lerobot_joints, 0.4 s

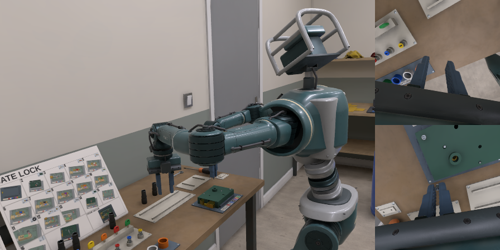R joints 80 9 -90 90 80 -88 -93, 417 39 84, 0 1 -100, 9 100 1, 8. L joints 102 78 -104 110 91 -86 -8, 399 387 147, 1 -1 -100, -64 -77 0, 30. Torso joints 439. Base. Camera -288 1181 595, 58 -79 -21, -81 -58 -5
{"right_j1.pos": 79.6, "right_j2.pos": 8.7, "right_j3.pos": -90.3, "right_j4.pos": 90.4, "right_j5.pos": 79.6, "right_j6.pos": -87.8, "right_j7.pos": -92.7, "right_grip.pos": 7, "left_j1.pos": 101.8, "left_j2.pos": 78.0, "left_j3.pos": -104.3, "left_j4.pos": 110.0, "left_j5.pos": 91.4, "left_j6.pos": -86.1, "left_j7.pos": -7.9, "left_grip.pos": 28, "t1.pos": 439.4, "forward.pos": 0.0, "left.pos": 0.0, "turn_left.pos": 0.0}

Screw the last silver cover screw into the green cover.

{"right_j1.pos": 81.3, "right_j2.pos": -3.5, "right_j3.pos": -93.3, "right_j4.pos": 83.1, "right_j5.pos": 81.3, "right_j6.pos": -85.6, "right_j7.pos": -137.7, "right_grip.pos": 5, "left_j1.pos": 102.0, "left_j2.pos": 78.1, "left_j3.pos": -104.2, "left_j4.pos": 110.0, "left_j5.pos": 91.6, "left_j6.pos": -86.3, "left_j7.pos": -7.9, "left_grip.pos": 28, "t1.pos": 438.2, "forward.pos": 0.1, "left.pos": 0.0, "turn_left.pos": 0.0}
